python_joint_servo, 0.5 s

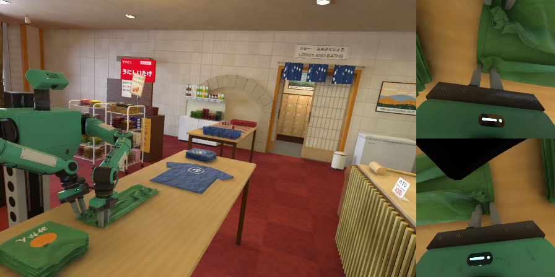R joints 106 36 -125 122 -121 60 94, 540 -145 18, 41 3 -91, 6 -100 0, 19. L joints 87 -8 -99 52 93 -81 -117, 665 -135 17, 0 0 -100, -6 100 0, 19. Torso joints 548. Base. Camera 1372 -767 593, -39 90 -20, 91 41 10
right.servo_j([1.847, 0.620, -2.189, 2.134, -2.105, 1.043, 1.639])
right.gripper.move(0.019)
left.servo_j([1.515, -0.146, -1.730, 0.900, 1.623, -1.418, -2.037])
left.gripper.move(0.019)
torso.move(0.548)
base.move(0.000, 0.000, 0.000)

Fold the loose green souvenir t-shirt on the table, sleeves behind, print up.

right.servo_j([1.838, 0.609, -2.184, 2.129, -2.104, 1.044, 1.646])
right.gripper.move(0.007)
left.servo_j([1.512, -0.134, -1.731, 0.914, 1.620, -1.417, -2.035])
left.gripper.move(0.008)
